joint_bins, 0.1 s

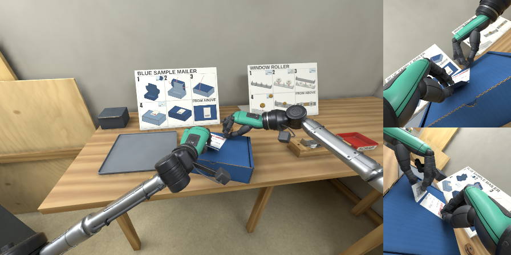R joints 67 39 -50 78 113 -53 -56, 624 -80 93, 19 48 -85, 30 80 52, 0, tips 14 45 123, 21 52 126, 4 49 125, -12 50 122, -28 90 109. L joints 42 28 -50 120 -10 -61 53, 562 -1 95, 63 -18 -76, -73 20 -66, 0, tips 15 -37 125, 24 -53 126, 6 -53 126, -10 -41 66, -21 -39 59. Torso joints 221. Base. Head 5 24. Camera 161 8 422, 84 8 -54, 9 -100 -1

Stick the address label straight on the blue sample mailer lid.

123 136 131 136 130 128 128 0 128 126 128 128 129 128 128 128 128 128 128 128 128 128 128 130 133 129 128 137 136 124 0 128 129 127 128 127 127 128 129 127 128 128 128 128 128 128 128 128 128 128 128 128
